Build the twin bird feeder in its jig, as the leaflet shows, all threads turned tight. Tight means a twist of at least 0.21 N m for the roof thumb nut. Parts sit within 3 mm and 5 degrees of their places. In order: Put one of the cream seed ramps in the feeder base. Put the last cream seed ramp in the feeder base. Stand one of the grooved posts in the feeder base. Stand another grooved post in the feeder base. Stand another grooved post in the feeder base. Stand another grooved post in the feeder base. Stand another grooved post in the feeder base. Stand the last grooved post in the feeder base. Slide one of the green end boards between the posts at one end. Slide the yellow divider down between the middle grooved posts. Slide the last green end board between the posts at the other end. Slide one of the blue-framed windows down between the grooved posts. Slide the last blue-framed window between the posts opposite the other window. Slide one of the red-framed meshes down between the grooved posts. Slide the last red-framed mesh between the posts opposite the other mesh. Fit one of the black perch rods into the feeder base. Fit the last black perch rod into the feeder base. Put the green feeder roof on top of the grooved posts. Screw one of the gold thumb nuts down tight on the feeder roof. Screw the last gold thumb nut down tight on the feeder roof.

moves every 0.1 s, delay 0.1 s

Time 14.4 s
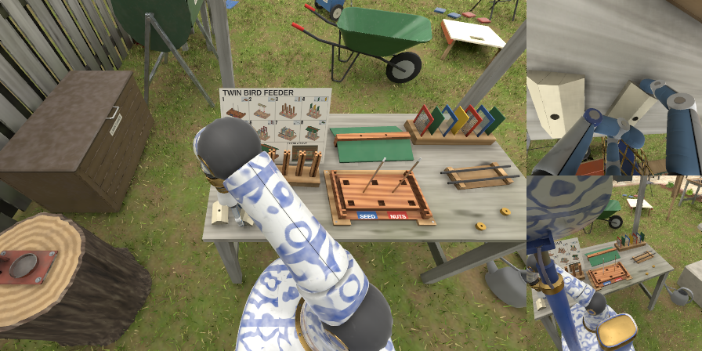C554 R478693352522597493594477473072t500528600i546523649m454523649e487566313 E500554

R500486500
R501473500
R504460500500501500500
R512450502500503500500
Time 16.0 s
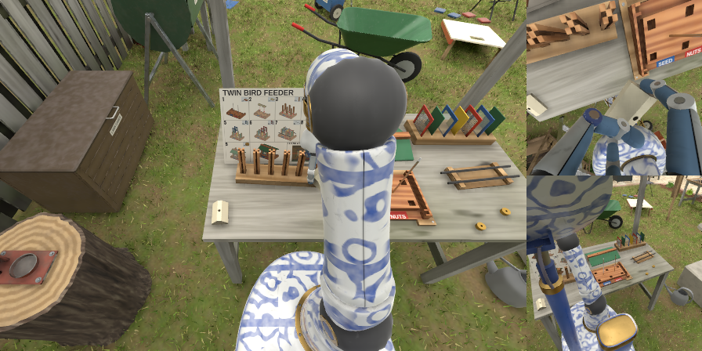C554 R542641363511598486564482425072t500528600i546523649m454523649e524538302 E500554

R560481511500515499500
R560480510500515499500
R560480510499516499500
R560480511499515499500
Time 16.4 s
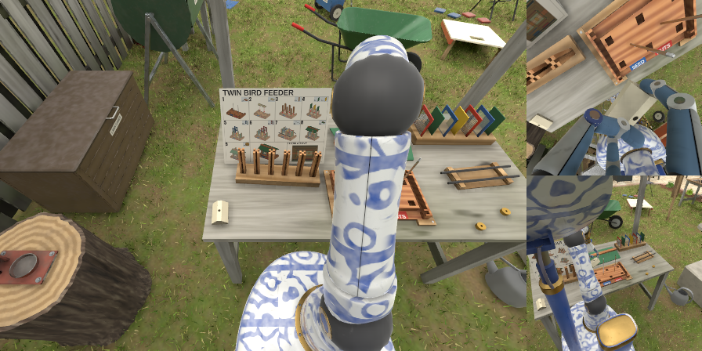C554 R569632368507598483544481412072t500528600i546523649m454523649e532541308 E500554

R560481511499515499500
R560481510499515499500
R560481510499515499500
R557482510499515499500
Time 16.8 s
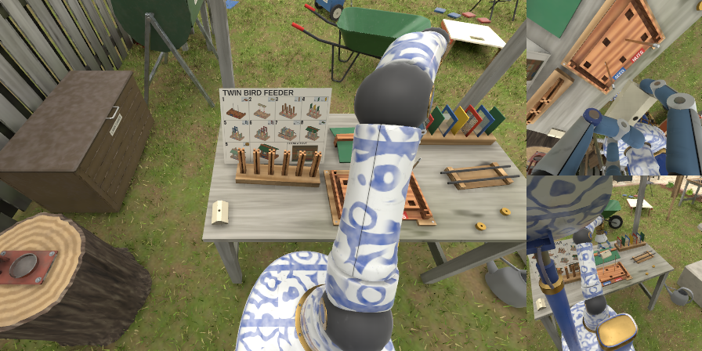C554 R596623373503598480522479405072t500528600i546523649m454523649e544549319 E500554

R552487510499514499500
R543503508499511499500
R533519506499508499500
R519525504500505499500
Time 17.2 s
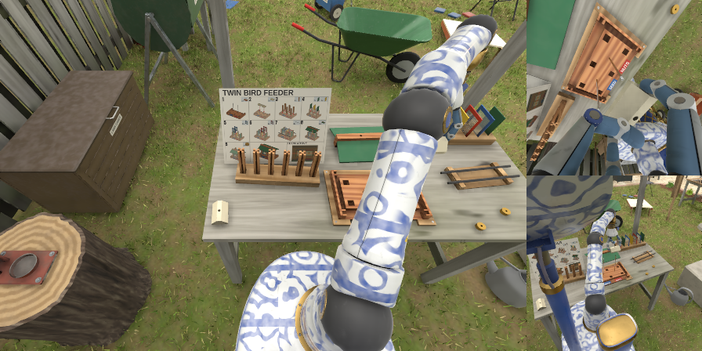C554 R617621376500597477503477403072t500528600i546523649m454523649e563565328 E500554

R506523501
R500517500
R500512500
R500507500
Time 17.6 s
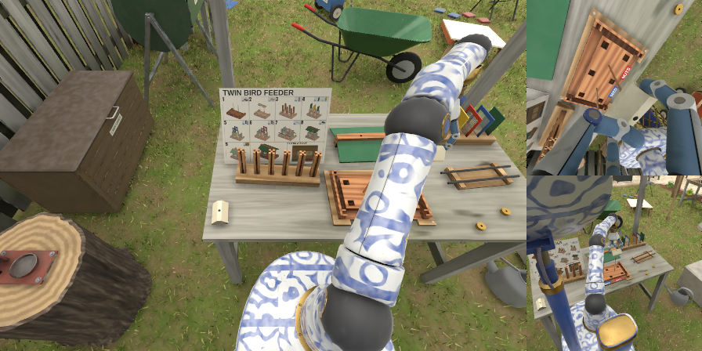C554 R620631377500597477500477403072t500528600i546523649m454523649e567570330 E500554

hold
hold
R500499500
hold
hold
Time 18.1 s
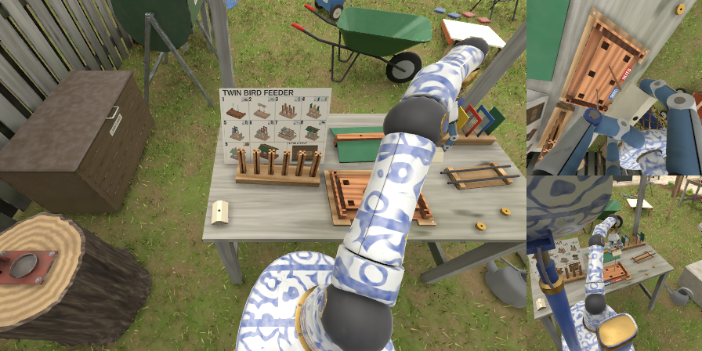C554 R620632377500597477500477403072t500528600i546523649m454523649e566570330 E500554

hold
R500501501499500500500
R500503501498500500500
R500504501497500501500
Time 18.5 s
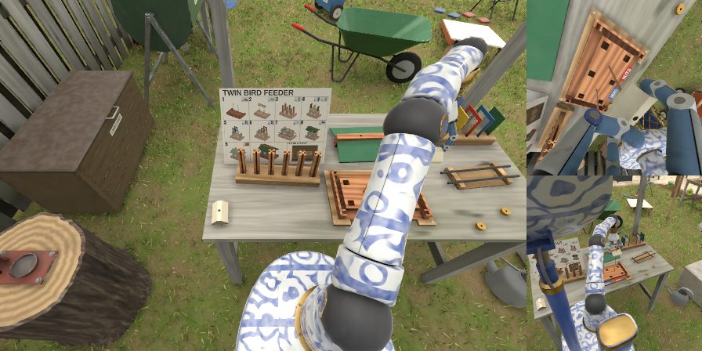C554 R620632377500597476500476403072t500528600i546523649m454523649e567571331 E500554

R500504501497500501500
R501504501498500500500
R500503501498500500500
hold
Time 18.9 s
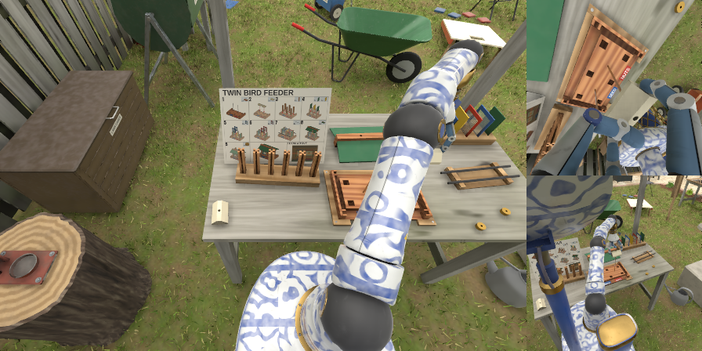C554 R621634377500596473500473404072t500528600i546523649m454523649e569575332 E500554

hold
hold
R500500500
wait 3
R500502500
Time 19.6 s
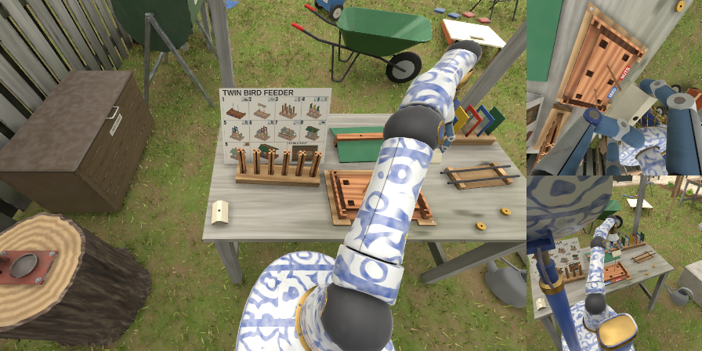C554 R621634378499596472500472404072t500528600i546523649m454523649e569576332 E500554

R500504500
R500504500
R500504500
R500504500
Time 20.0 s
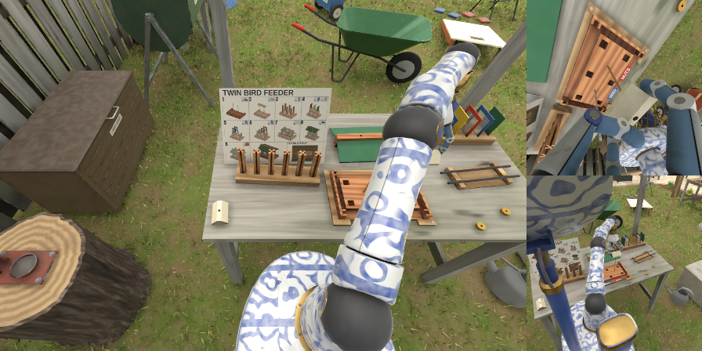C554 R621636378499596472500472404072t500528600i546523649m454523649e569577332 E500554

R500503500
hold
hold
hold
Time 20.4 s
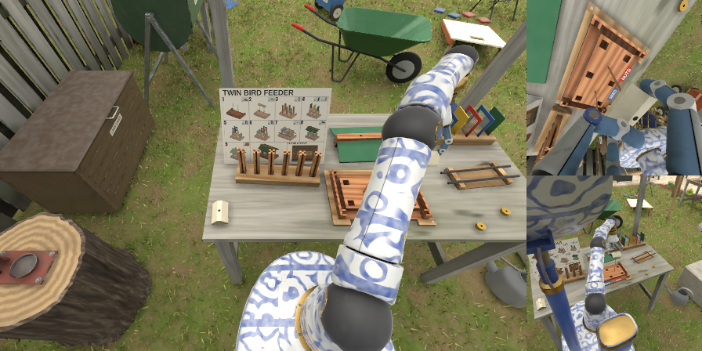C554 R621637378499596472501472404072t500528600i546523649m454523649e569577333 E500554

hold
hold
R500506500
R500515500
R500526500
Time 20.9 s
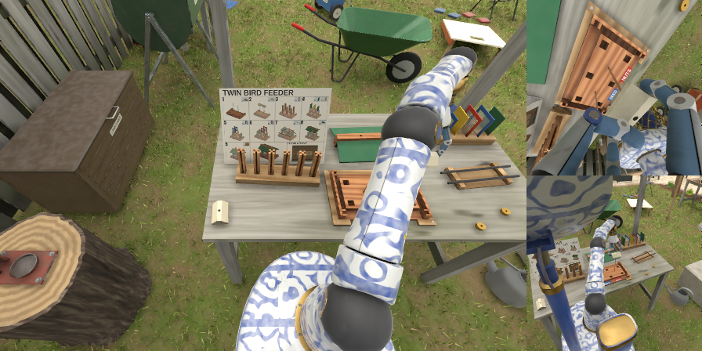C554 R621639378499596472500472404072t500528600i546523649m454523649e569577333 E500554

R500535500
R500540500
R500543500
R500543500
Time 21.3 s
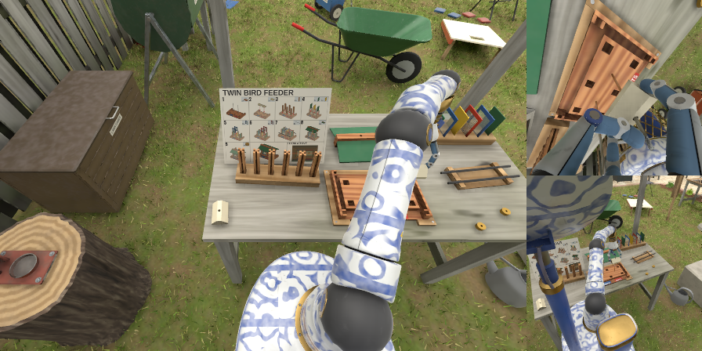C554 R621656378499596472500472404072t500528600i546523649m454523649e568581335 E500554

R500543500
R500542500
R500540500
R500531500
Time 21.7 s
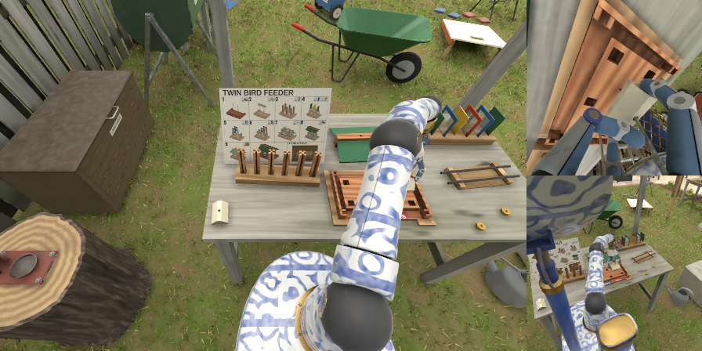C554 R621675378499596471500471404072t500528600i546523649m454523649e569589338 E500554

R500522500
R500515500
R500510500
R500505500
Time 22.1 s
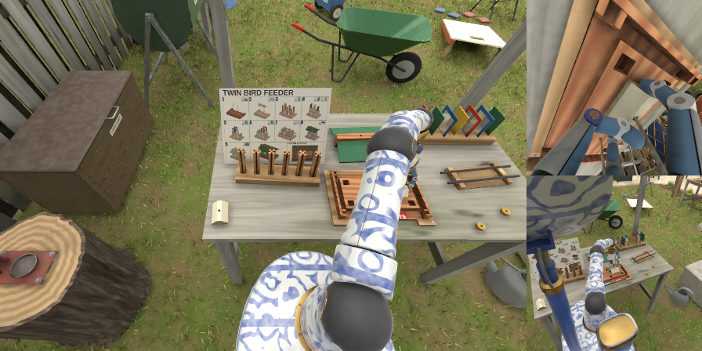C554 R621685378499596472500472404072t500528600i546523649m454523649e570595339 E500554

hold
hold
hold
hold
Rt500500502i511506499m489506499
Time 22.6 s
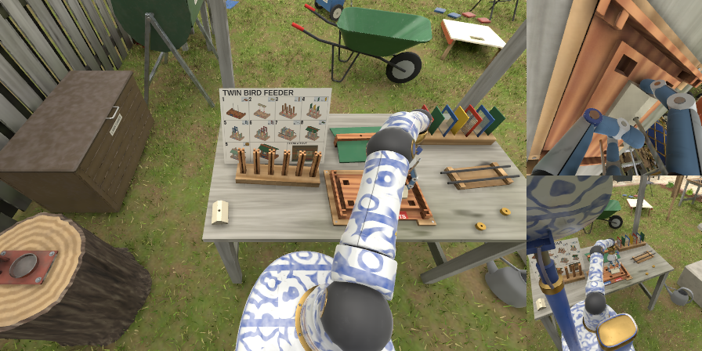C554 R621685378499596472500472404072t500528600i546523648m453523648e570596339 E500554

Ri514508499m486508499
Ri514508498m486508498
Ri511508498m489508498
Ri507506499m493506499
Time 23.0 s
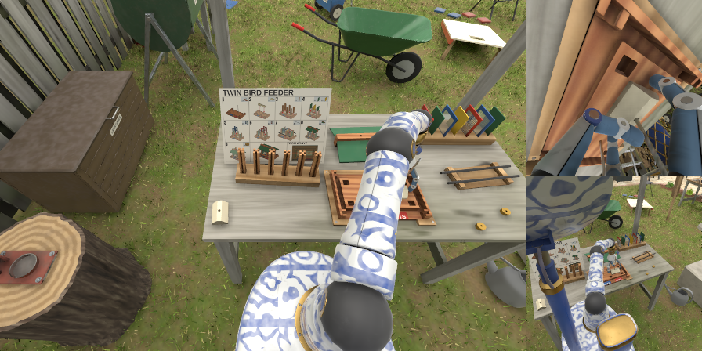C554 R621685378499596472500472404092t500528602i559530647m441530647e570596339 E500554

Ri504505500m496505500
Rt500499497i501502500m499503500
Rt500499498i499501500m501501500
Rt500499498
Rt500499498
Rt500500498
Rt500500499
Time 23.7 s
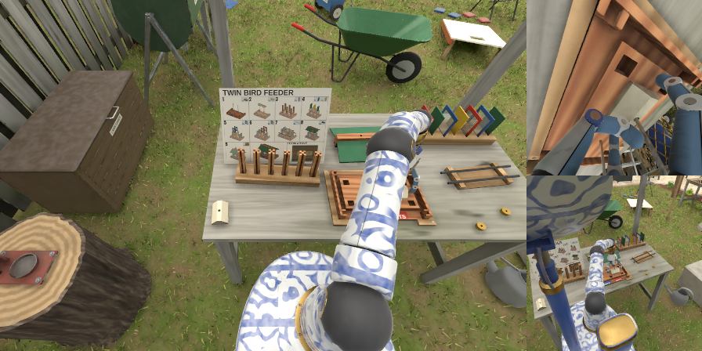C554 R621685378499596472500472404099t500527599i563536647m437536647e570596339 E500554

R500499500
R500494502t500500501
R500486504
R500475507
R500465509t500499498
